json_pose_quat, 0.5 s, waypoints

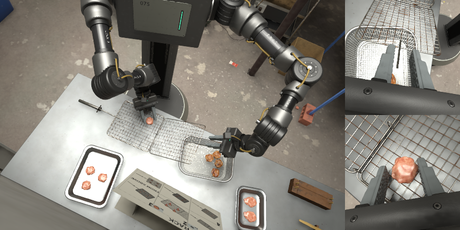R 386 -2 22, 60 31 -74, 46 -89 0, 44. L 528 267 187, -20 -64 -74, -95 31 0, 23. Base. Camera 876 32 1137, -43 6 -90, -8 99 11
{"right": {"position": [0.386, -0.002, 0.022], "rotation": [0.086, -0.905, -0.221, -0.353], "gripper": 0.044}, "left": {"position": [0.528, 0.267, 0.187], "rotation": [0.289, 0.550, -0.754, 0.211], "gripper": 0.023}, "base": [0.000, 0.000, 0.000]}

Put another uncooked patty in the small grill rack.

{"right": {"position": [0.390, -0.004, 0.063], "rotation": [0.086, -0.905, -0.220, -0.353]}, "left": {"position": [0.528, 0.266, 0.187]}}
